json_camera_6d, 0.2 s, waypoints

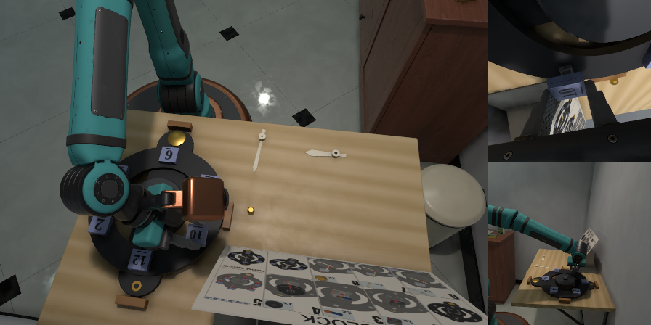R -98 142 698, 61 45 65, 14 -87 47, 39. Base. Camera 741, -3 -47 -88
{"arm": {"position": [-0.098, 0.142, 0.698], "rotation": [-0.780, 0.195, 0.595, 0.137, -0.874, 0.467], "gripper": 0.039}, "base": [0.000, 0.000, 0.000]}

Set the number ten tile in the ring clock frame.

{"arm": {"position": [-0.098, 0.146, 0.708], "rotation": [-0.779, 0.191, 0.597, 0.144, -0.872, 0.467], "gripper": 0.000}, "base": [0.000, 0.000, 0.000]}
